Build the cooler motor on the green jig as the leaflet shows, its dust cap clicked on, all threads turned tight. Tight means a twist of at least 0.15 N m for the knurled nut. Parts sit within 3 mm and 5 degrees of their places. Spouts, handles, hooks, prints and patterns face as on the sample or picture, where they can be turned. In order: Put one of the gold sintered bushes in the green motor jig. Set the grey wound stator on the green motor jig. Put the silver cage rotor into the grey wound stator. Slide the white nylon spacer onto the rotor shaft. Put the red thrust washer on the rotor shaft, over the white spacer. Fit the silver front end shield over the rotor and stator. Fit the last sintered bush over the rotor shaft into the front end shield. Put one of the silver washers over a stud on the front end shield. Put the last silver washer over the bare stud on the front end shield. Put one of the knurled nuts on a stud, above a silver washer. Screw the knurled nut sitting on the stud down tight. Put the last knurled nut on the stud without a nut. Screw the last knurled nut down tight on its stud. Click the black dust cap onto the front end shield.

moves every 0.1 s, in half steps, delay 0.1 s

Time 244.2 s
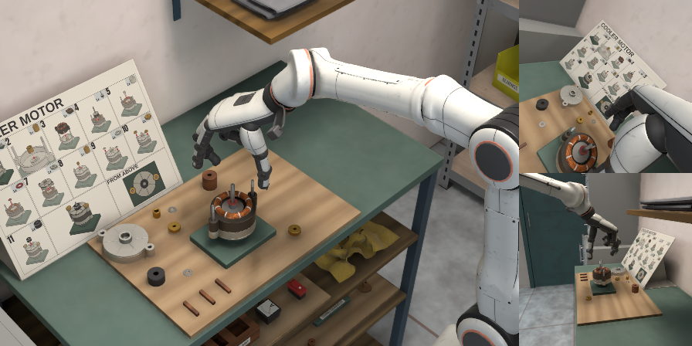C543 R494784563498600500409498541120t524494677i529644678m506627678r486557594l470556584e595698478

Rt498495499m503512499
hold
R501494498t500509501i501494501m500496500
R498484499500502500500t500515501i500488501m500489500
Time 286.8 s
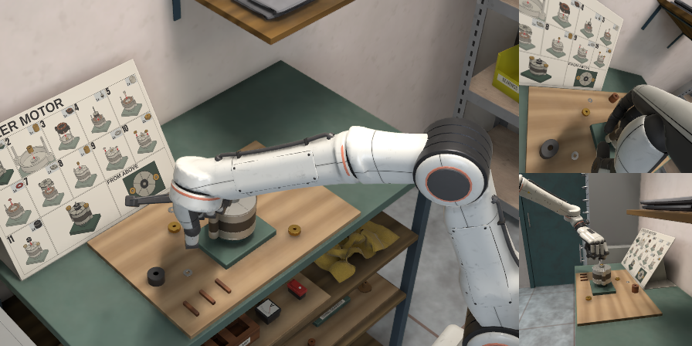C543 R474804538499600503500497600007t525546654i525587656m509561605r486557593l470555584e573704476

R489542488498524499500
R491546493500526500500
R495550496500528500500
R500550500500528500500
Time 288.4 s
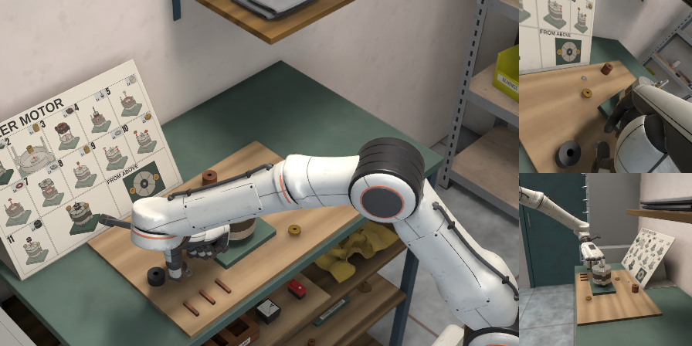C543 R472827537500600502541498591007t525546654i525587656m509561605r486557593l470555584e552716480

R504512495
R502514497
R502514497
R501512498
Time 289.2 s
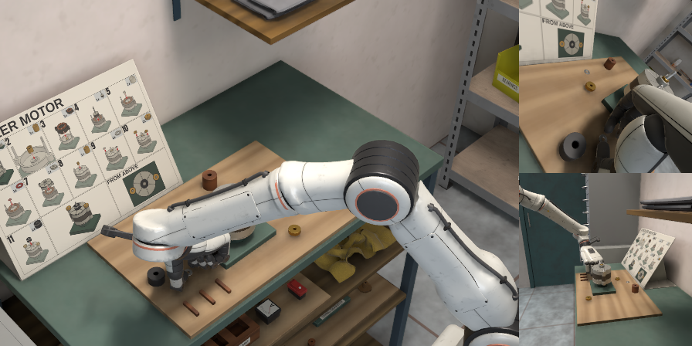C543 R472832536500600502541498591007t525546654i525587656m509561605r486557593l470555584e551717480

hold
R502500501
hold
Rt499500500
R503500500i499501501
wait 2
Rt500505501i500496501
Rt500505500
Ri500495500
Rt500503500i501495500
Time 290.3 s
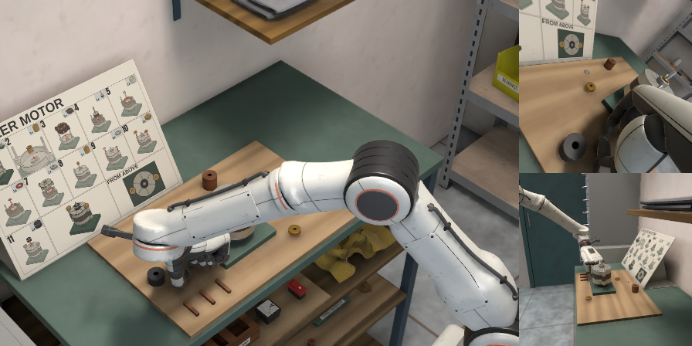C543 R472832536500600502541498591002t524550655i525585657m509561605r486557593l470555584e551717480

Ri501495500
Rt500503500i500495500
Rt500500499i500498499
Rt501502498i501497498m500500496r500500496l500501497
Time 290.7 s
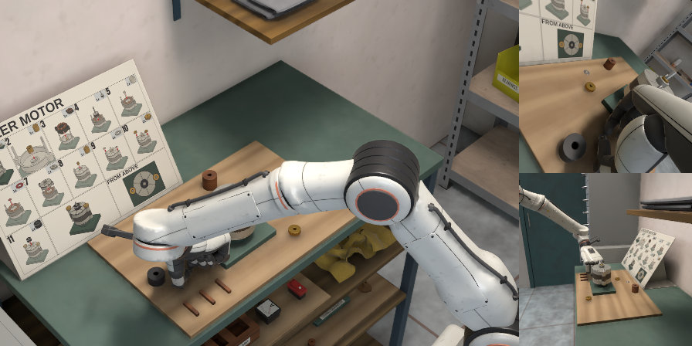C543 R472832536500600502541498591000t524551656i525582657m509561605r486557593l470555584e551717480

Rm500499495l501500496
Rt501504498i501496498r500500496l501501496
Ri500496499m500500495r499500496l501501496
Rm500500495r499500496
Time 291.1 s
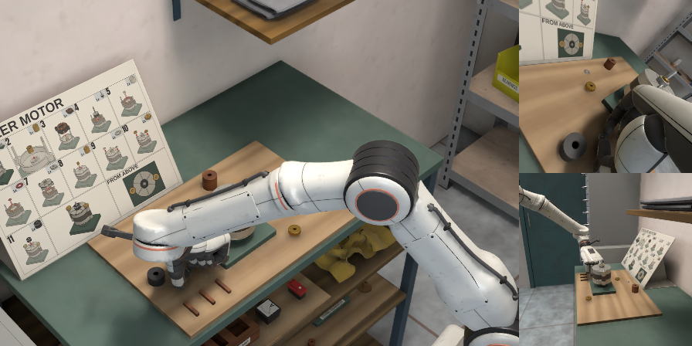C543 R472832536500600502541498591000t524551655i526582656m509560600r486557589l470556580e551717480

Rr500501496l500501497
R503500500m500500496r500501496l500501497
R503494500
R503488500m500501497r499501497l500501498
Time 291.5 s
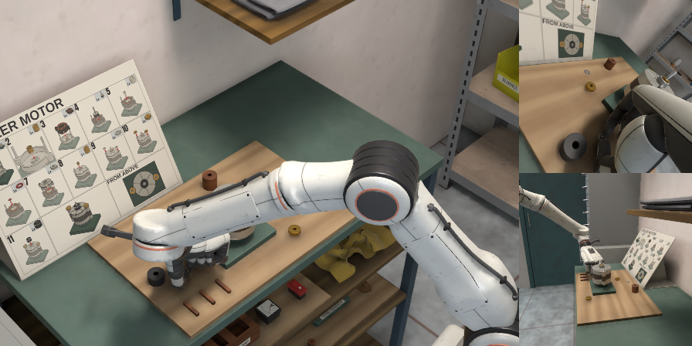C543 R472832536500600502541498591000t525551655i526582657m509561594r486558584l470558576e551717480

R503482500m500502498r499502498
R501480498500498500500t500503499i500497499m500502500r500502500l501500500
R498480496500494500500m500501502r500501502l501499502
R499472494500490500500m500500503r500500503
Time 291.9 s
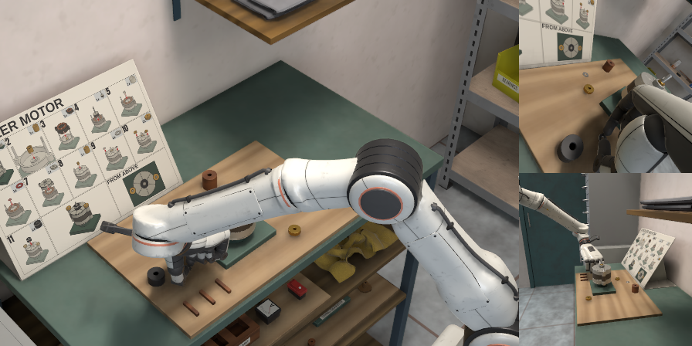C543 R472829536501600502539498592001t524551655i525582657m509563592r486560582l469558575e552716480

R501460493500484500500m500499503l501499502
R504448495500480500500
R506438499500476500500
R508436503500474500500
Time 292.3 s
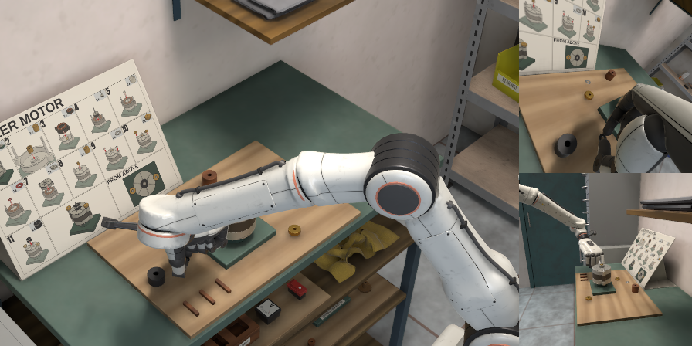C543 R472819535500600502527498596000t524551655i525582657m509562596r486559585l470557577e557712478

R511440506500474500500i501496498
R511446509500474500500m500501499r500500499l500500499
R510448510500472500500t500504498i501495497m500501498r500500498
R511452512500470500500m500501497r500501498l500501498
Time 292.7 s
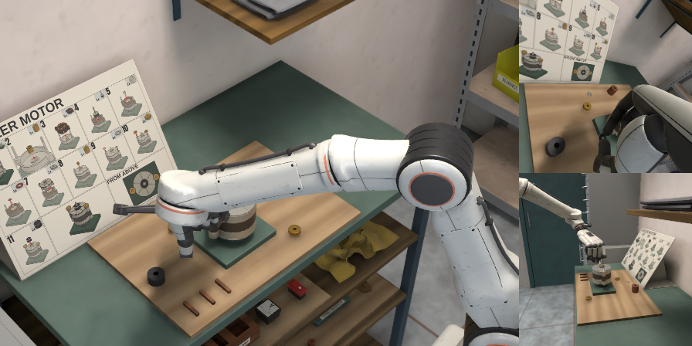C543 R473807536500600502507498600000t524551655i526582657m509562595r486559585l469557577e568706476

R512456514499466502500r500501498
R513466516499464502500m500500498l501501498
R512472517500462500500r499501498
R512480517500462500500
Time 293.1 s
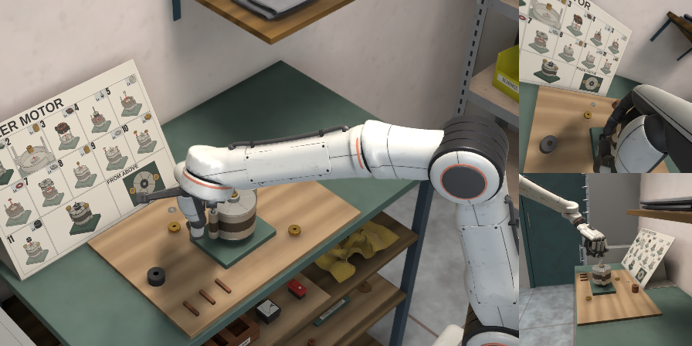C543 R475799539500600502480498598001t524550655i526582657m509563592r486560582l469558575e579701475

R514486518500462500500
R514490521500462503500
R515492522500462503500
R520494523499464502500
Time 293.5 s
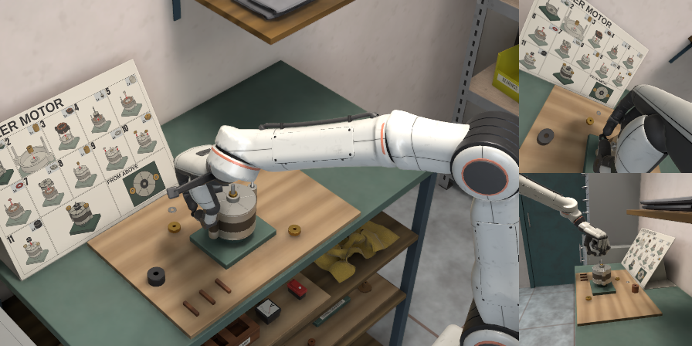C543 R477796543500600502455498590001t524550655i526582657m509563592r485560581l469559574e587699475

R521492525499466502500
R521490525499468502500
R521488525499470502500
R518492522499474502500
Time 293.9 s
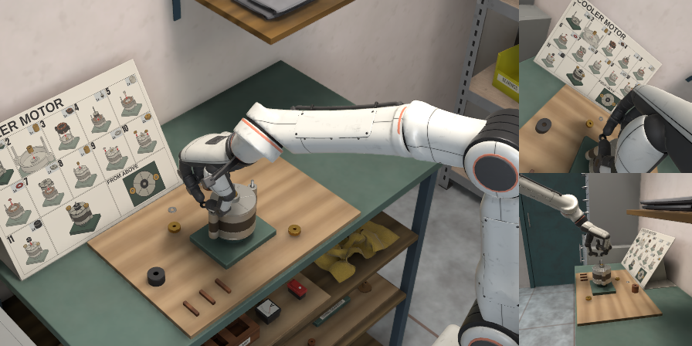C543 R482794549499600501431498572001t524550655i526582657m509563592r485560581l469559574e592698475

R515494520500476500500
R513496516500480500500
R511498512499486502500
R507498508499490502500
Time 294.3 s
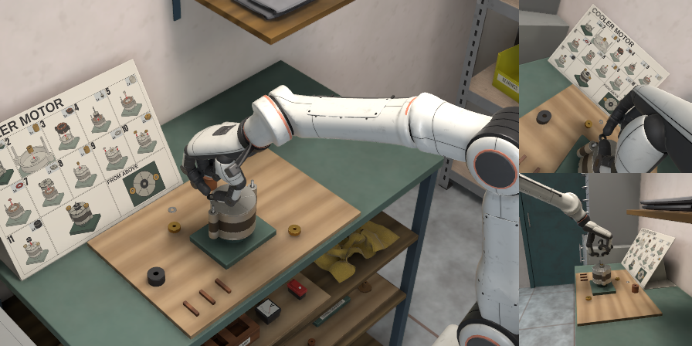C543 R484793553499600501420498560001t524550655i526582657m509563592r485560581l469559574e593698476

R505498504500494500500
hold
R503498500t501504499i501496498
Rt501503499i501497498m500500502r500499501l500499501
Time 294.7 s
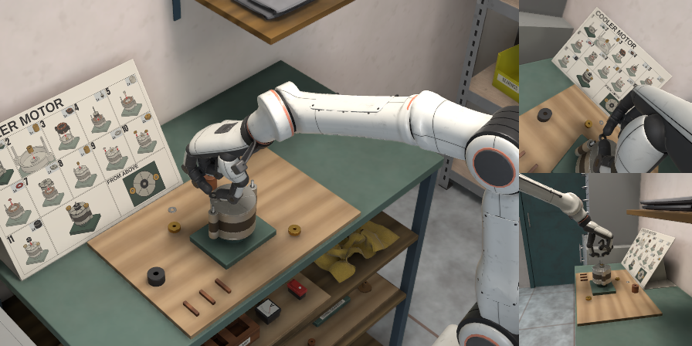C543 R485793554498600501418498557001t524550655i526582657m509563592r485560581l469559574e593698477

Rm500500503r500499503l501499502
R503498500500498500500t500503499i500497499m500500503l501499503
Rm500500502r500500502
hold
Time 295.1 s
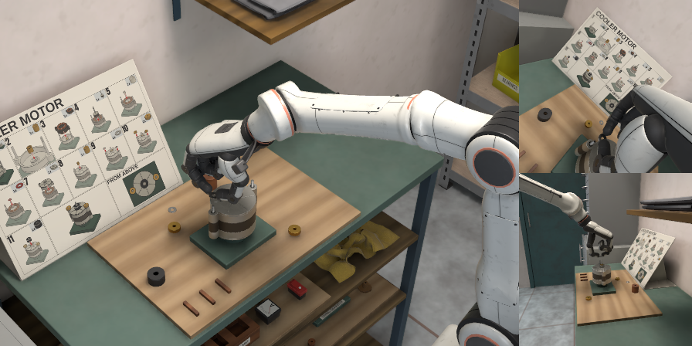C543 R485793554498600501417498556001t525550655i526582657m509563594r486559584l470557576e593698477

hold
R499512494
R496526492m500500501r500499501
R498528493
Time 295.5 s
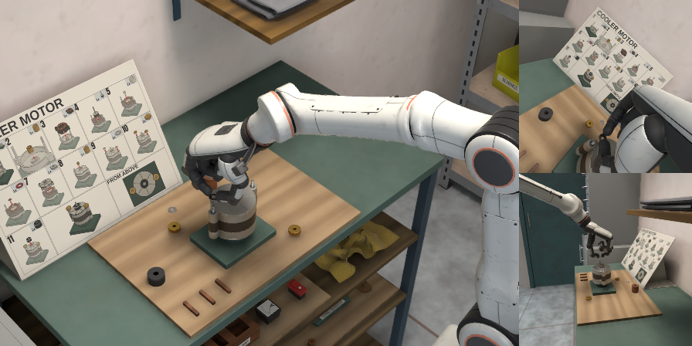C543 R485795553499600501417498556000t524550655i526582657m509563595r486559585l470557577e593698477

R501518498
R502508501
R502504501
R503500500
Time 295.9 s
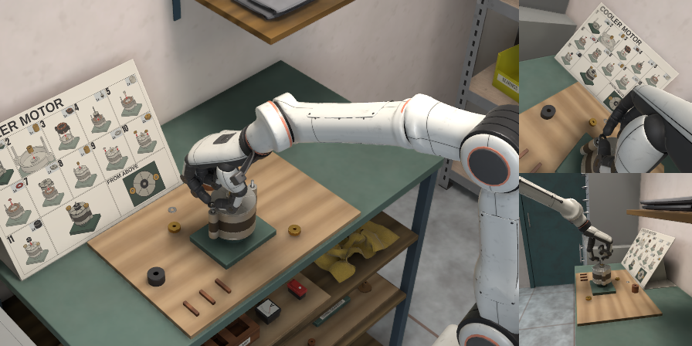C543 R484799553499600501417498556000t524550655i526582657m509563596r486558586l470557577e591698478

R506500499
hold
R501500498
hold
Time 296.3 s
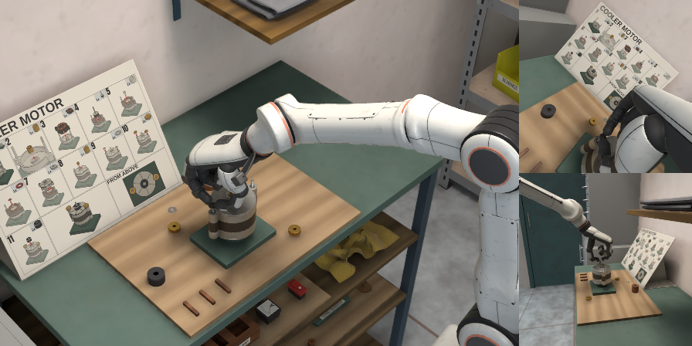C543 R485799553498600501417498556000t524550655i526582657m509563596r486558586l470557577e592698478

R500500497
R500500500
hold
R502500501
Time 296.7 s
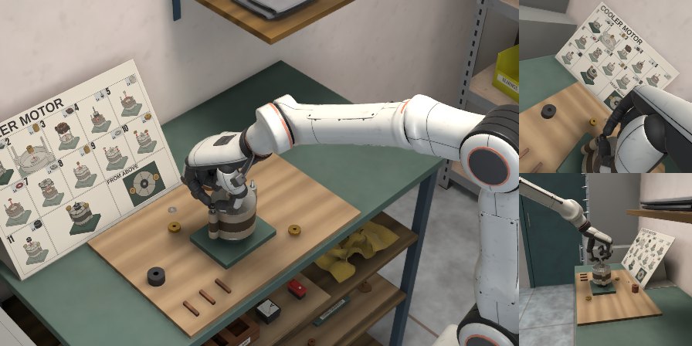C543 R484800553499600501417498556001t524550655i526582657m509563596r486558586l470557577e591698478

R503500500
hold
hold
R503506500
R503512500
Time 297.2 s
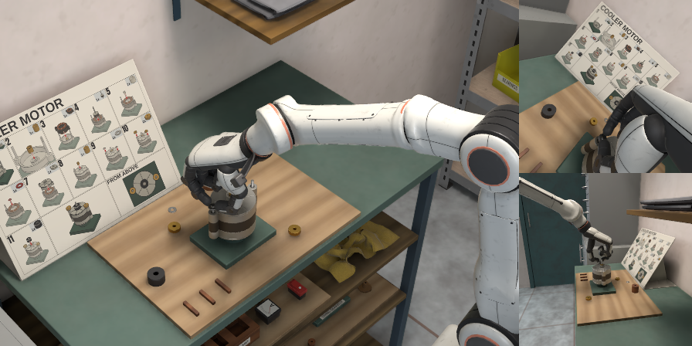C543 R484800553499600501417498556001t524550655i526582657m509563596r486558586l470557577e591698478

R503512500
R501506498
R501504498
hold
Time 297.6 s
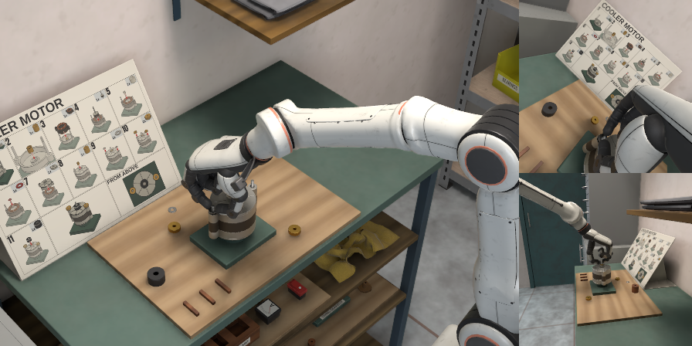C543 R484802553499600501417498556001t524550655i526582657m509563596r486558586l470557577e591699478

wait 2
Rt500502499i500499499
Rt500501500i500499500
Rt500499500i500501500
Rt500498500i500502500
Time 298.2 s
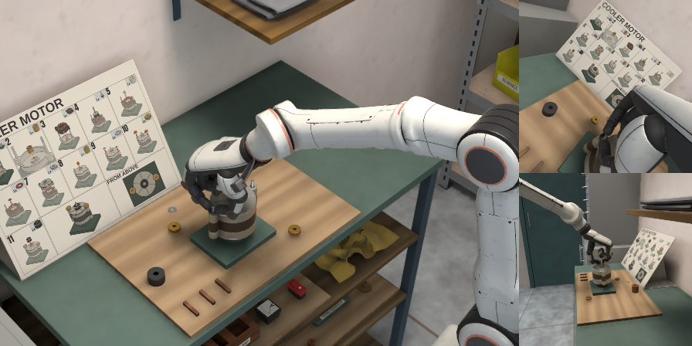C543 R484803553499600501417498556001t524550655i525582657m509563596r486558586l470557577e590699478

Rt500497500i500503500
Rt500497500i499504500m500500503r500500503l500499502
Rm500498505
Rm500498506l500499502
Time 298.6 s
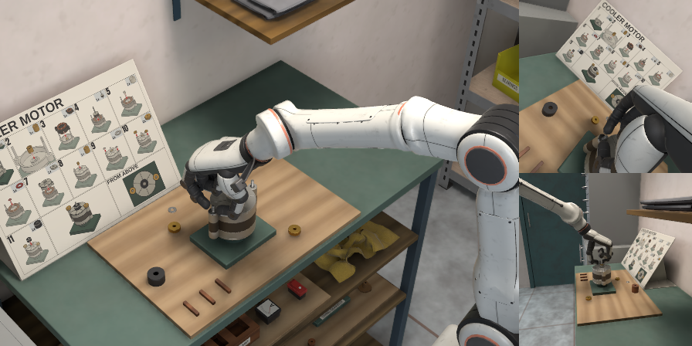C543 R484803553499600501417498556005t524547655i525586657m509562598r486558587l469557579e590699478

Rt500500499m499499505r500500503l500500502
Rr500500503l501500502
Ri500500499m500501503r500500503l501500502
Rm500501502r500500503l501500502
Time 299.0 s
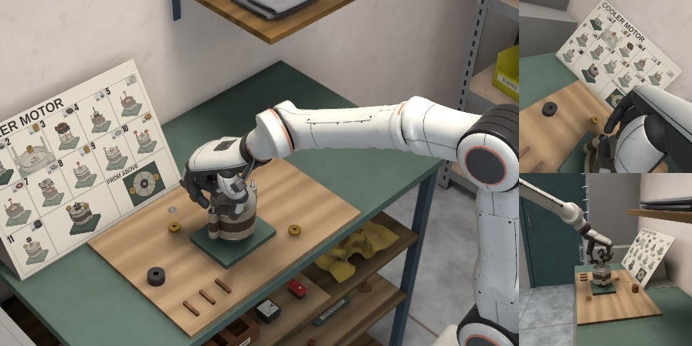C543 R484803553499600501417498556006t524547654i525587657m509561604r486558591l470556581e590699478

Rr500499502l500500503
Rr500499502
hold
R503494500t501499500
R503484500
R502470501
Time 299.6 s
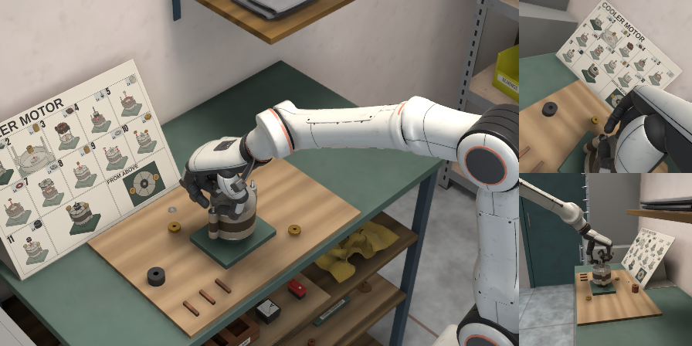C543 R484803553499600501417498556006t524547654i525587656m509561605r486557594l469556584e591699478

R500458503l501499500
R487456520500498500500
R462462549500496500500
R444490571500494500500
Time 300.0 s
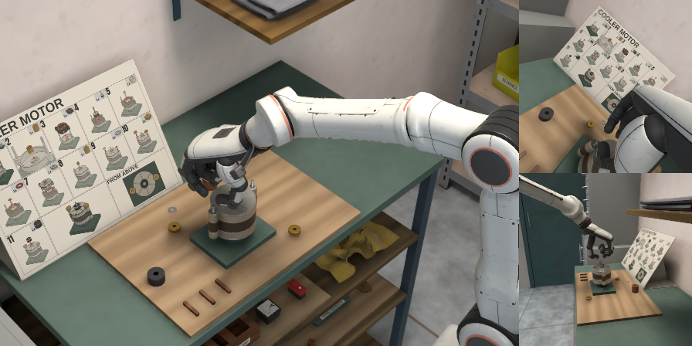C543 R483795554498600501417498556007t525546654i525587656m509561605r486557594l470555584e591698478

R441520578500494500500
R444542573500494500500
R452554564500496503500
R459564555502496504500
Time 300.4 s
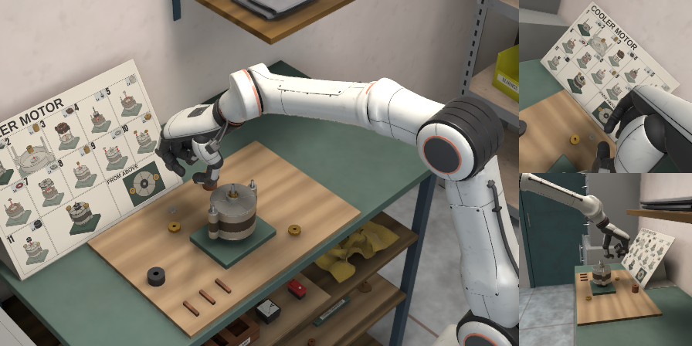C543 R471798570500600500414500552007t525546654i525587656m509561605r486557594l470555584e577705492

R466574547
R471580536503498502500
R480578525
R490564515
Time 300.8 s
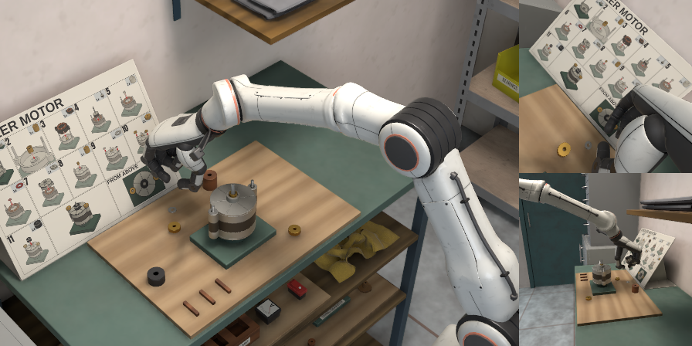C543 R462813581500600500413500549007t525546654i525587656m509561605r486557594l470555584e566715503

R497550508502500504500
R500534500
R501520498
R501508498
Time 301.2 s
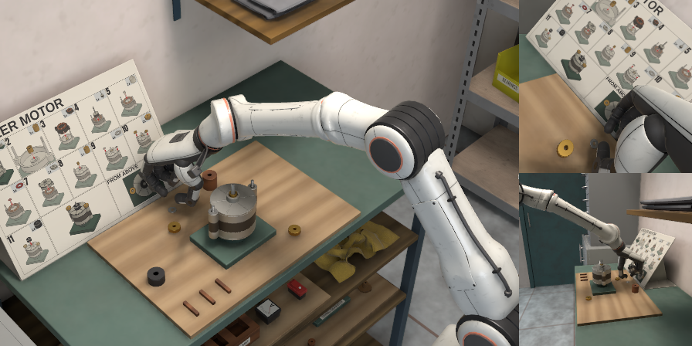C543 R461825583498600500413498549007t525546654i525587656m509561605r486557594l470555584e563719506

hold
hold
hold
R501508498
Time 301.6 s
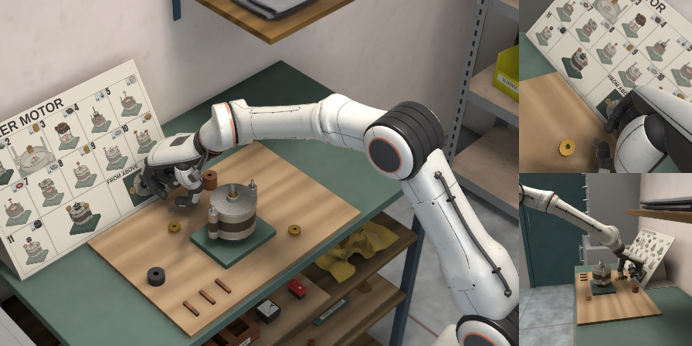C543 R461826583498600501413498549007t525546654i525587656m509561605r486557594l470555584e562719507

R501516496
R502520494
R501518496
R501514498
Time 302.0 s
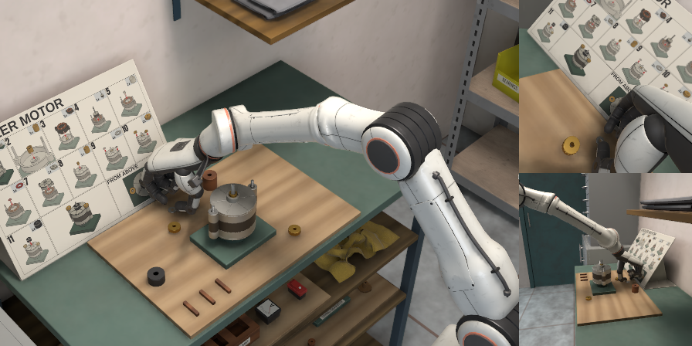C543 R461830582498600501413498549007t525546654i525587656m509561605r486557594l470555584e562720507

R501510498
R503504500
R503502500i500501500
hold
hold
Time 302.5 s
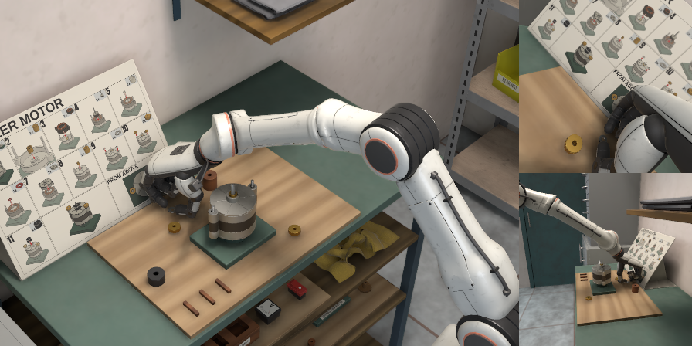C543 R460832582498600501413498549007t525546654i525587656m509561605r486557594l470555584e561721507

Ri500500501
hold
Rt500502501i500499501
Rt500505501i500496501
hold
Rt499504500i500495500
Rt499503500i500495500
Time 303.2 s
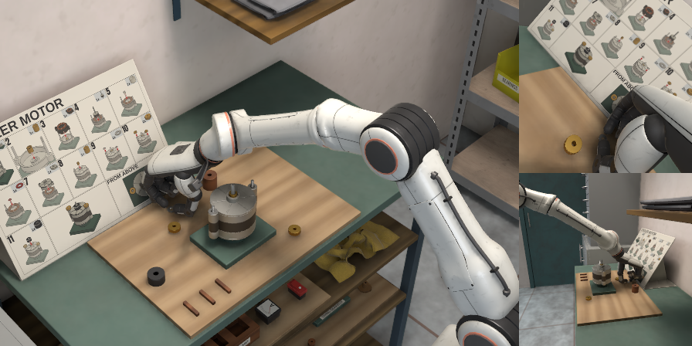C543 R460832583498600501413497549001t525551655i525585657m509561605r486557594l470555584e561721508

Rt500503499i501495500
Rt500499499i500499500
Rt501501498i501498498m500500499r500500498l500501499
Rt501502498i501496498m500500495r500500496l501500496
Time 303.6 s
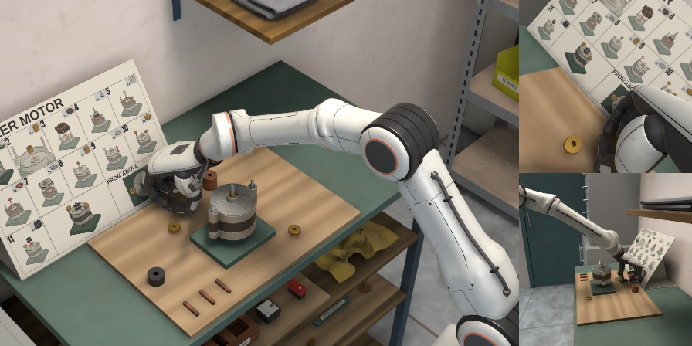C543 R460832583498600501413497549000t524551655i526583657m509561605r486557594l470555584e561721508

Ri500497499r500500496l501501496
Rt500503499m500500495r500500496l501501496
Ri500497499m500500496r500500496l501501496
Rm500500496r500500496l500501497
